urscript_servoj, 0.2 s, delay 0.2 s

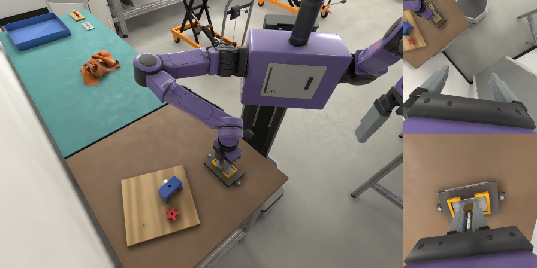R joints 110 67 59 135 -66 -90 138, 362 -217 43, 0 0 -100, 71 71 0, 19. L joints 144 -9 29 32 48 -147 84, 530 63 460, 0 0 -100, 0 100 0, 94. Torso joints 735. Base. Camera 825 -265 787, -63 -6 -78, -10 100 1
servoj([1.9276, 1.1631, 1.0297, 2.3520, -1.1518, -1.5761, 2.4087]) # right
rq_move(204) # right
servoj([2.5160, -0.1631, 0.5127, 0.5543, 0.8452, -2.5618, 1.4704]) # left
rq_move(0) # left
set_torso([0.735])
set_base([0.000, 0.000, 0.0000])

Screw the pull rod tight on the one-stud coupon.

servoj([1.9744, 1.1535, 0.9833, 2.3540, -1.1499, -1.5529, 2.8603]) # right
rq_move(255) # right
servoj([2.5187, -0.1626, 0.5106, 0.5599, 0.8422, -2.5548, 1.4651]) # left
set_base([0.000, 0.000, 0.0001])
